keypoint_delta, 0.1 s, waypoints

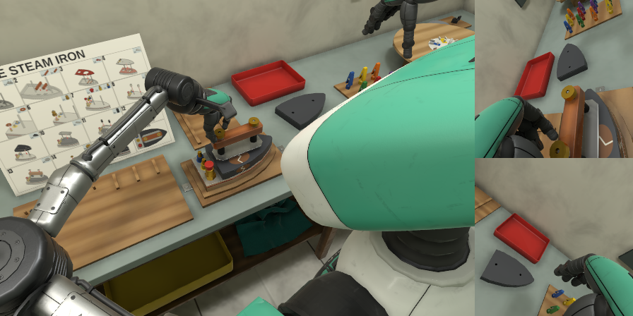R 319 351 651, 0 100 0, -45 0 89, 96, tips 15 -12 123, 21 106 124, 4 106 125, -13 107 122, -28 104 102. L -51 502 530, 1 100 4, -50 4 -86, 19, tips 15 -23 124, 15 -71 126, 7 -44 74, -10 -40 66, -22 -39 60. Base. Camera 655, -1 75 67, 100 2 0

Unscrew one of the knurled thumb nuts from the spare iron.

R499500500 L496500505499501518520501467t500495500i500506500m500500500r500500500l501500499 B500500499
